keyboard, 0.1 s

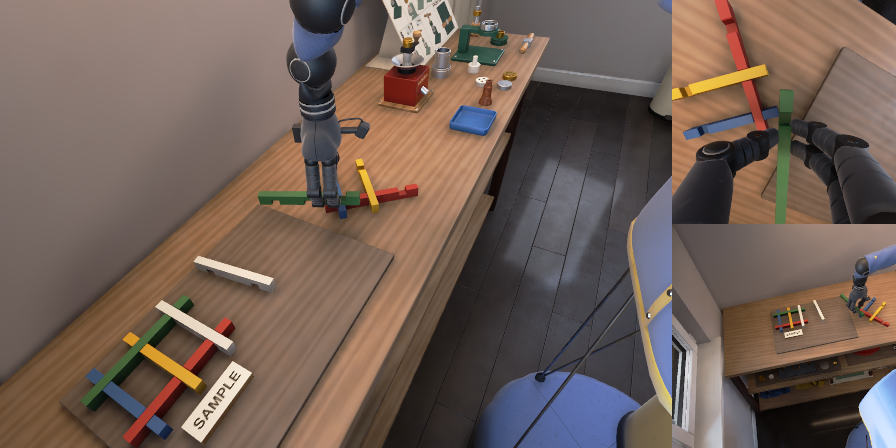R -61 507 589, 0 100 -2, -14 -2 -99, 10, tips 0 -16 176, 15 16 178, -15 17 178. Camera 590, -7 71 70, 100 9 0

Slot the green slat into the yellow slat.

> d15 w21 q2 x10
